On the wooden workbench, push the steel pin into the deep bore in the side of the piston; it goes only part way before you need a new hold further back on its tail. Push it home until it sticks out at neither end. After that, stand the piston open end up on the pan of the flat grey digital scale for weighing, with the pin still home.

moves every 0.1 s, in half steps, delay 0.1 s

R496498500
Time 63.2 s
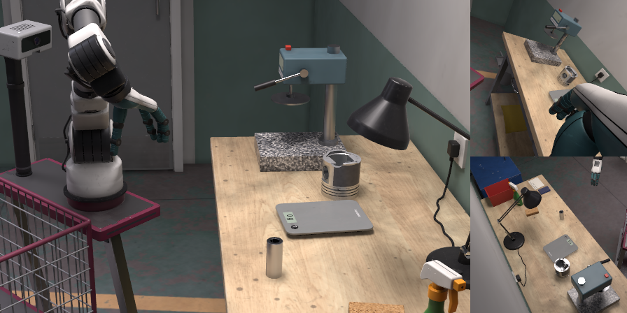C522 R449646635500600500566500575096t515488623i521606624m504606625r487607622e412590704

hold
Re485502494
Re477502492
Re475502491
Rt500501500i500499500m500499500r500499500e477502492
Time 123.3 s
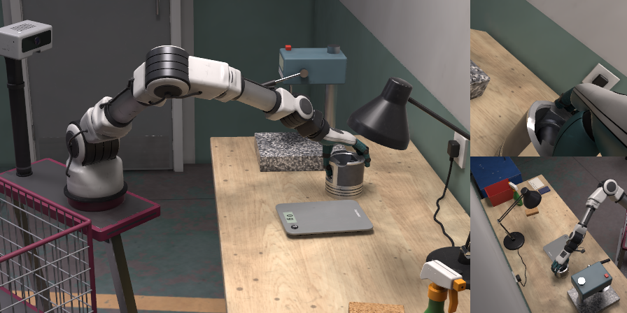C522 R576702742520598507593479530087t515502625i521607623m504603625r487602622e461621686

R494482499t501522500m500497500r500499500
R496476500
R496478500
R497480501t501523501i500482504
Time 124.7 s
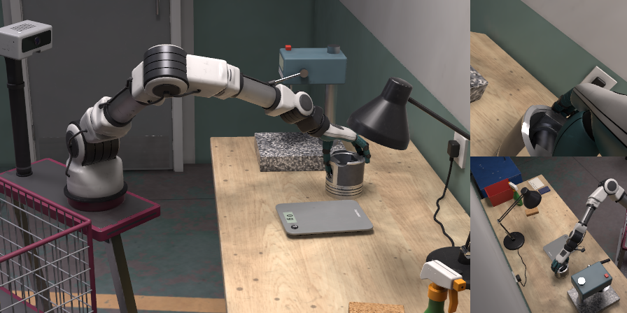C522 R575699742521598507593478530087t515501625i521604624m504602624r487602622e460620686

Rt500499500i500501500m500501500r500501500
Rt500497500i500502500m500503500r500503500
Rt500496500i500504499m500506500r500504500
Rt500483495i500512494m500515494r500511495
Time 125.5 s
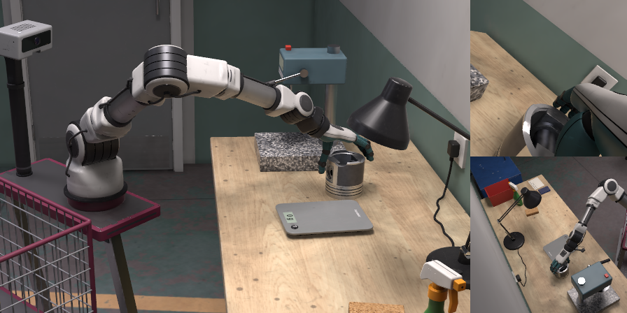C522 R575700742520598506593479530096t514479618i521619616m504617619r487616616e461621686

Rt501496497i500503497m500506495r500507495
R496498498497498505500t498490493i500508494m500509493r500508494
R492500498494496511500t498492494r500509494
R489502499493492517500t501495496r500505496
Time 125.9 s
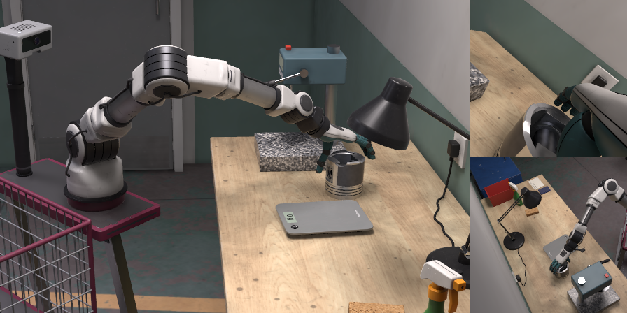C522 R575700742518598506593481531096t515473615i521622613m504623615r487623612e461621685

R489502499492488519500t502498498
R488504498492488519500t502499498
R489502499493490517500
R491500500496494512500
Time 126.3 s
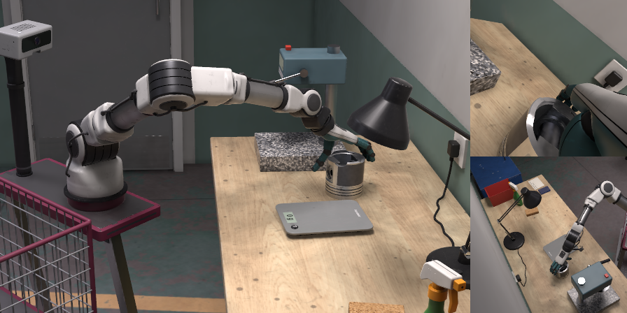C522 R573702741506600501592494538096t515467610i521626610m503627612r487627608e464628682

hold
hold
R498496499500500500500
hold
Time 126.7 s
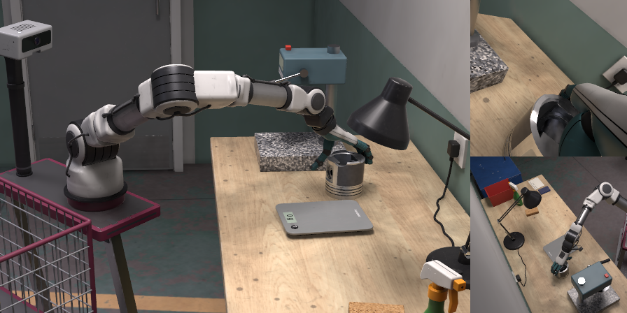C522 R572702741500600500591500540096t515467609i521626610m503627612r487628608e466630682

R498496499t500501502i500494504m501494504r500495504
Rt500503503
R499496497t500503503i500494504m500495504r500495504
Rt500504503i500501500m500496504r500495504
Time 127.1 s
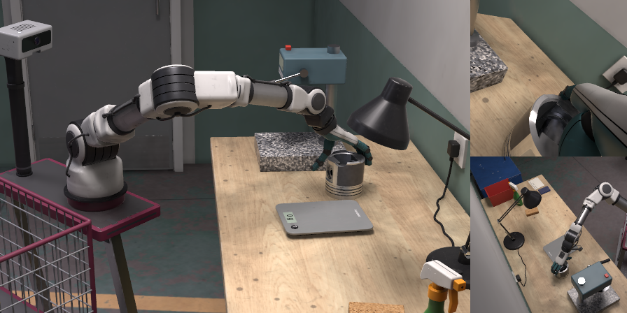C522 R572702741500600500591500541096t515469611i521623613m504622615r487623611e466630682

Rm500496503r500495504
Rt500503502i500501499m500495504r500495504
Rt500502502m500494504r500494504
R497496501t500503502m500495503r500494504
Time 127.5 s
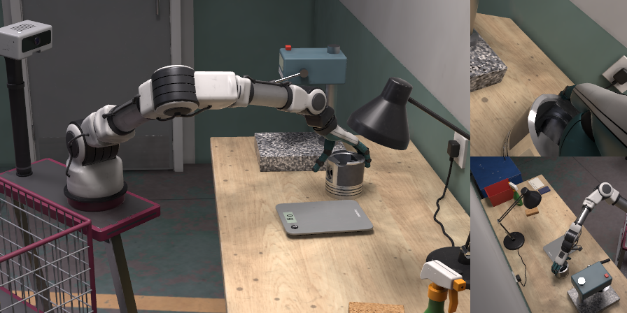C522 R572702741500600500591500541096t515473614i521624612m504617619r487618616e466630681

Rt500503502m500494503r500494503
Rt500504502m500499500r500499500
Rt500504502
hold
Rt500503502
Rt500503502
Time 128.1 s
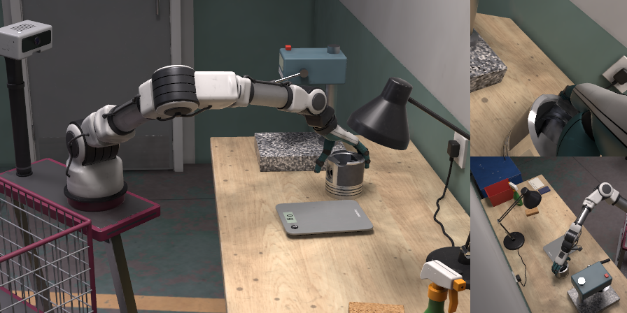C522 R572702741500600500591500541096t515479618i521623612m504615621r487614617e466630682

hold
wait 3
Rt500501500i500498502m500497501
Rt500512503i500492504m500494501r501498501
Rt500525505i500486506m500490502r501496501
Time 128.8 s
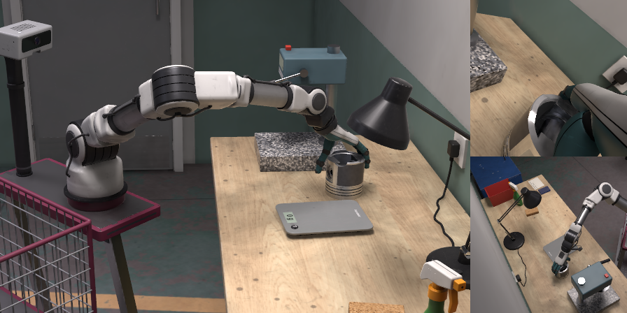C522 R572702741500600500591500540096t515482620i521623613m504614621r487614617e466630682

Rt501529505i500485506m500489502r500495502
Rt501522502i500487505m500491502
Rt500513500i500489504m500494501r500498501
Rt500508500i500490504m500494501r500498501
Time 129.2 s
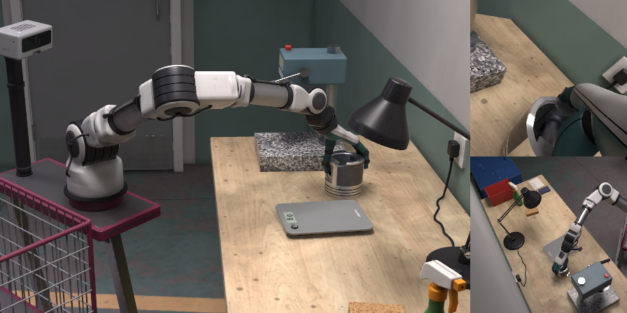C522 R573702741500600500591500541085t516510625i521613617m504606623r487610619e466630682

Ri500490504
Rt500508500i500489505m500493502
Rt501520501i499478509m500483502
Rt501522501i499477510m500482502
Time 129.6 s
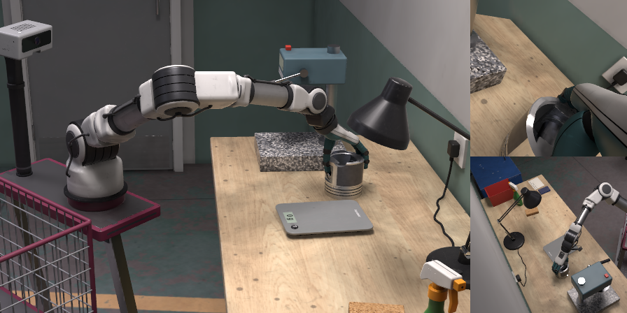C522 R573702741500600500591500541084t515510625i521613618m504605624r487609620e466630682

Rt501525498i499473510m500481501r500498501
Rt502529497m500485500
Rt501528497i500471509m500486500
R493502496499502502500i500471509r500492502
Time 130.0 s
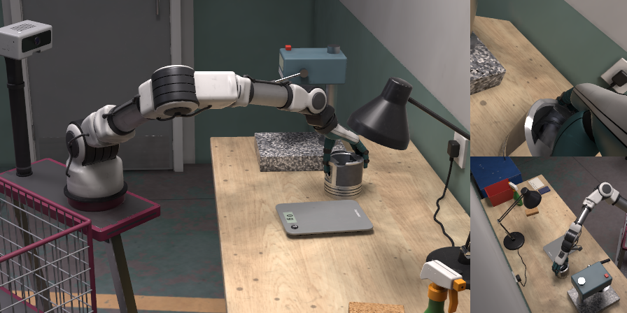C522 R573701741501600501591498541087t516506626i521616619m504601625r488607621e466630681

R496500498498508504500
R500496500498514504500
R500498500496524503500
R498498499495534504500
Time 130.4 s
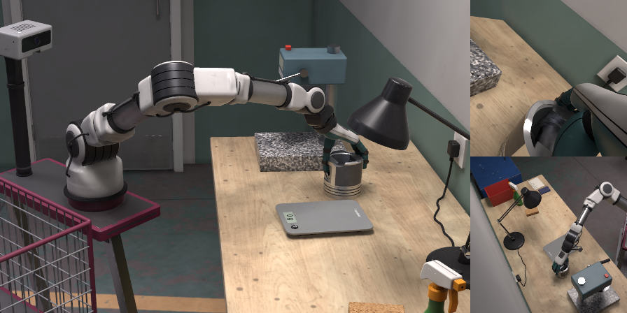C522 R573701742502600502594497534087t515504625i523613621m504600625r488603622e466628683

R498498499497538505500t503531498i497475507m500489500
R499498497497540505500
R497498496497540505500
R497498496497540505500
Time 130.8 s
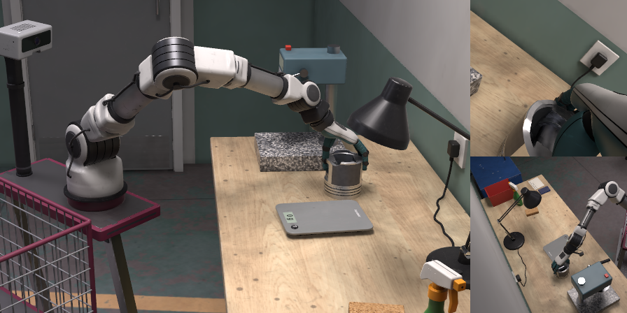C522 R574701742503600501600497506087t516504625i523613621m505600625r488603622e465616696

R497498496497540505500t503531498i497476507
R497498496497540505500
R497498496499538506500
R497498496499536506500
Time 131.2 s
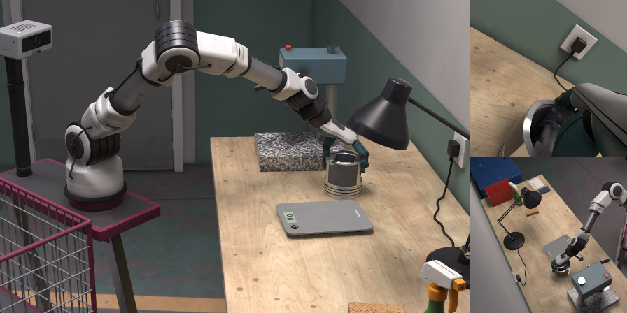C522 R574701742503600500598497483087t516504625i522613621m505600625r488602622e466611704

R497498496499532506500
R496498498500524504500t501520500i497485505m500493500r500498501
Rt500505500i499497501m500498500r500499500
Rt500498500i500501499m500502500r500502500
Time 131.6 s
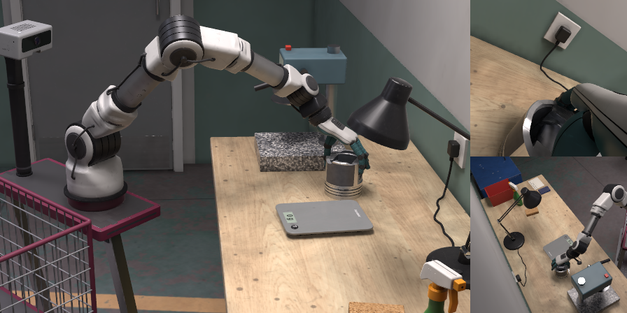C522 R575701742503600499594497466088t517504625i522614621m505600625r488603622e468609711

Rt500496500i500503498m500504500r500503500
R496496498t500492500i500505496m500507500r500507498
R498496499501502503500t499478494i499518485m499518492r500516491
R497496501t500471487i499512490m499514493r500513493
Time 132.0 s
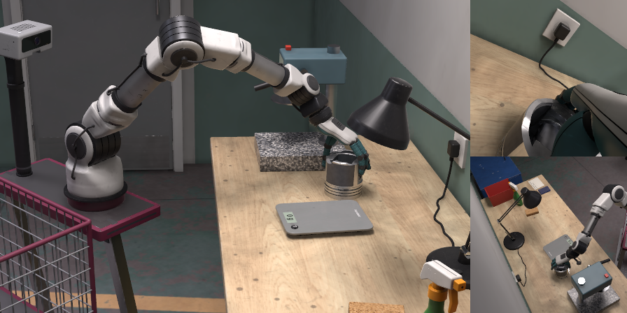C522 R574701742501600499593499464096t517496625i522618617m505606625r488608621e468609711

Rt498476487i499505496m499512493r500509495
Rt498491494i500494505r500504498
Ri500491507
hold
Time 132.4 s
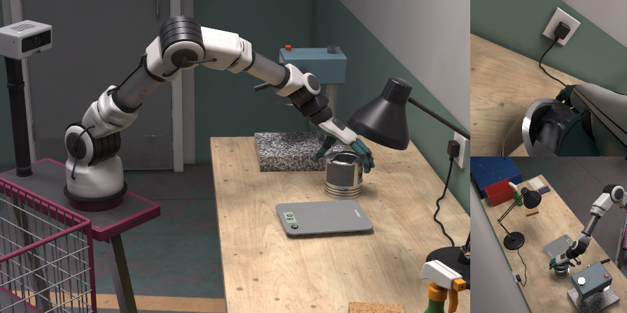C522 R574701742500600500593500464096t515471614i521625612m504620617r487620614e468610711

Rt500502500r500500499
Rt500501500
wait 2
R496494498505498498500
R496492495514496494500
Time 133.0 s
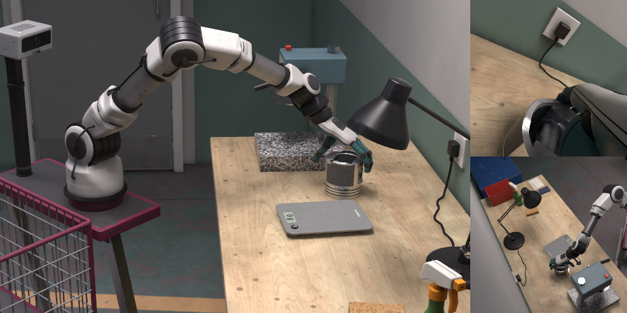C522 R574701742500600500593500464096t515474615i521620616m504621617r487621613e468610710

R496490491524496490500
R496488491531496489500
R494488490533494489500
R494488490533494489500
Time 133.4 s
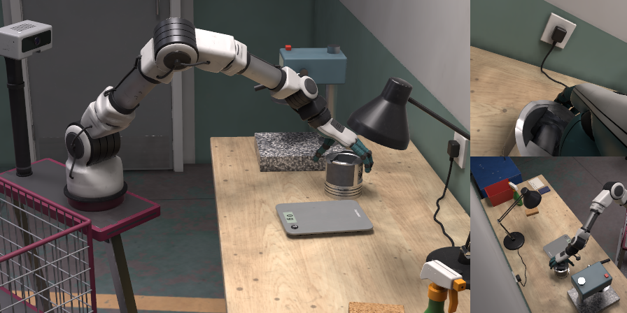C522 R574700741505599515594500466096t515474615i521620616m504621617r487621613e464610704

R493490487533494489500
R494494486533496489500
R494496486533496489500
R492498489533496489500
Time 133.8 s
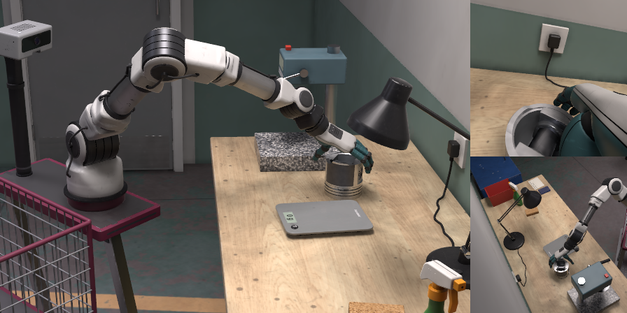C522 R574698740512592538595500470096t515474615i521620616m504621617r487621613e459613693

R493500487534498487500
R494504490535500489500
R496506491535500489500
R495508493533500489500
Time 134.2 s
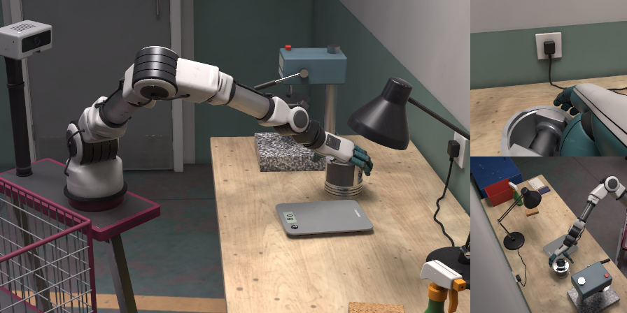C522 R573699738519578560596499472096t515474615i521620616m504621617r487621613e455622680

R494506494533500489500
R495508497533502489500
R496512498534502487500
R496510507533502489500e509540480
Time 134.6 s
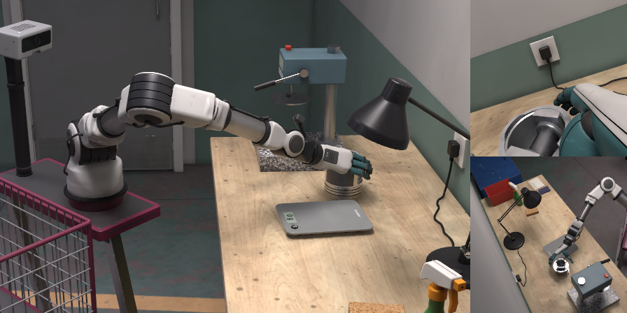C522 R573700737525560576596498471096t515474615i521620616m504621617r487621613e454632671

R498510504533504489500e509546475
R497510505532504488500
R497508505529504488500
R497506505525504491500
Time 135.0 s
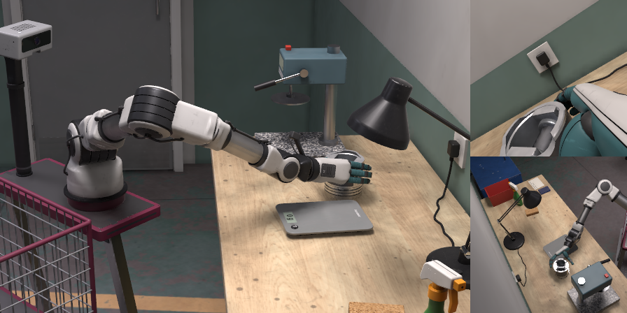C522 R574702739531537588595497468096t515474615i521620616m504621617r487621613e455640667

R497502505517502493500
R497500505512502495500
hold
R497498501503500499500
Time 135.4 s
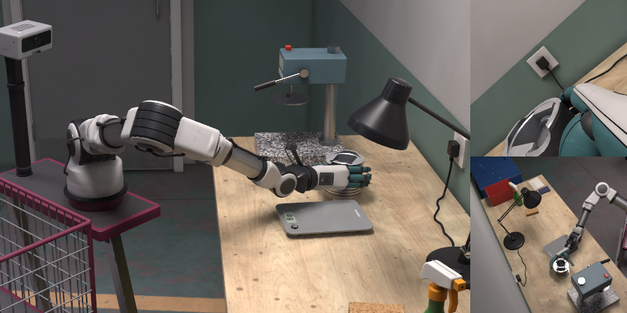C522 R574703740534523591594497465096t515474615i521620616m504621617r487621613e457647664

hold
hold
Rt500503502i500495504m500494504r500496503
Rt500505503
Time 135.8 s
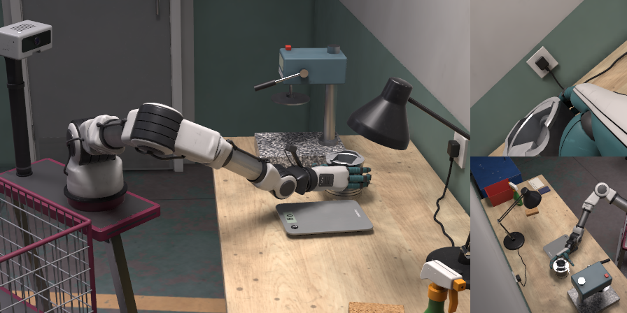C522 R574703740534522591594497466096t515474615i521620616m504621617r487621613e457647664

Ri500494504m500494504r500496503
Ri500492504m500494503r500495503
Ri500492504m500494503r500495503
Rt500502501i500498501m500494503r500495503
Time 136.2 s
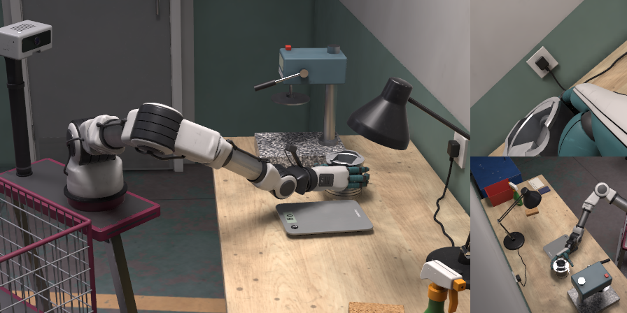C522 R574703740534522591594497466096t515478617i521613620m504614622r488616616e457647664

Rt500503502m500495503r500496503
Rm500495502r500496503
Rt500503502m500495501r500495502
Rt500505503m500495500r500494501
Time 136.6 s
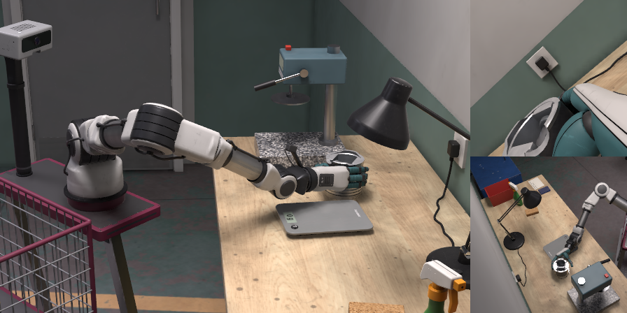C522 R574703740534522591594497466096t515481619i521613621m504607625r488610620e457647664

Rt500505503m500495500r500494501
Rt500505502m500495500r500494500
Rt500506502m500495500r500494500
Rt500505502m500495500r500499500
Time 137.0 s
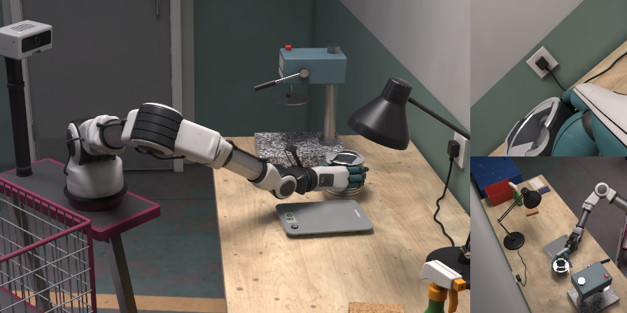C522 R574703740534522591594497466096t515486622i521613620m504600625r488603621e457647664

Rt500502501m500495500r500501501
Rt500502500m500501500
Rt500503501i500498501m500499500r500499500
Rt500516503i500491503m500496500r500498500
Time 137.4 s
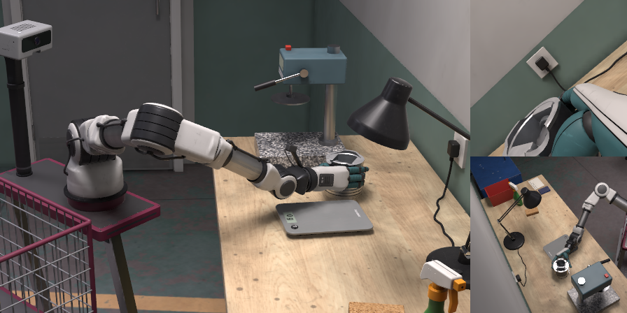C522 R574703740534522591594497465096t515490624i521613621m504597625r488604622e457647664

Rt501529504i499484505m500491500r500496501
Rt501538502i499479505m500488500r500494501
Rt501535501r500493501
Rm499492500
